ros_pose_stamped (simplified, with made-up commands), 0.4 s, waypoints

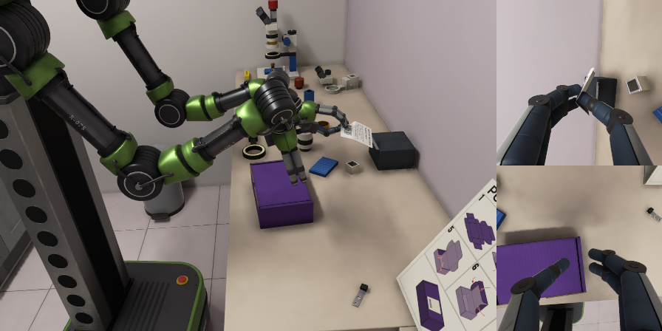R 619 -86 917, 25 -4 -97, 18 -98 9, 27, tips 0 -23 145, 12 22 147, -12 21 146. L 757 172 923, 96 -13 -26, -26 4 -96, 0, tips 0 6 145, 12 -5 146, -12 -5 146. Base. Camera 627 -927 1482, -13 84 -53, 99 10 -8
right_pose: {position: {x: 0.6191, y: -0.0860, z: 0.9168}, orientation: {x: 0.987, y: 0.094, z: 0.123, w: 0.033}}
right_gripper: {position: 0.0273}
right_thumb: {thumb_x: 0.0000, thumb_y: -0.0228, thumb_z: 0.1454}
right_index: {index_x: 0.0115, index_y: 0.0219, index_z: 0.1467}
right_middle: {middle_x: -0.0115, middle_y: 0.0214, middle_z: 0.1464}
left_pose: {position: {x: 0.7570, y: 0.1721, z: 0.9227}, orientation: {x: -0.522, y: 0.599, z: -0.458, w: 0.399}}
left_gripper: {position: 0.0000}
left_thumb: {thumb_x: 0.0000, thumb_y: 0.0060, thumb_z: 0.1449}
left_index: {index_x: 0.0115, index_y: -0.0054, index_z: 0.1464}
left_middle: {middle_x: -0.0115, middle_y: -0.0053, middle_z: 0.1464}
base: {forward: 0.0000, left: 0.0000, turn_left: 0.000}

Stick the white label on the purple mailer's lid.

right_pose: {position: {x: 0.6192, y: -0.0861, z: 0.9166}, orientation: {x: 0.987, y: 0.094, z: 0.123, w: 0.033}}
right_gripper: {position: 0.0275}
right_thumb: {thumb_x: 0.0000, thumb_y: -0.0223, thumb_z: 0.1454}
right_index: {index_x: 0.0115, index_y: 0.0223, index_z: 0.1468}
right_middle: {middle_x: -0.0115, middle_y: 0.0217, middle_z: 0.1465}
left_pose: {position: {x: 0.6688, y: 0.0988, z: 0.9236}, orientation: {x: -0.531, y: 0.589, z: -0.453, w: 0.406}}
left_thumb: {thumb_x: 0.0000, thumb_y: 0.0037, thumb_z: 0.1439}
left_index: {index_x: 0.0115, index_y: -0.0035, index_z: 0.1455}
left_middle: {middle_x: -0.0115, middle_y: -0.0033, middle_z: 0.1460}
